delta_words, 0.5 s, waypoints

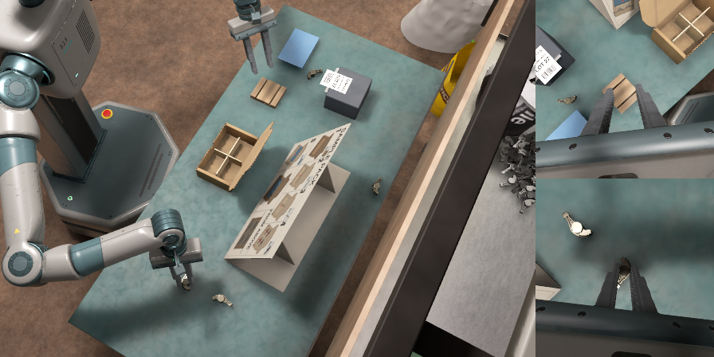R -219 1517 381, 5 97 -25, -99 0 -17, 20. L -10 1389 1000, 19 91 -38, -89 0 -45, 40. Base. Camera 1539, 0 91 41, 100 -1 0

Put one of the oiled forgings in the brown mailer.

R right 3 up 43 away 14 ccw 6 tipright 1 close 9 B500500500
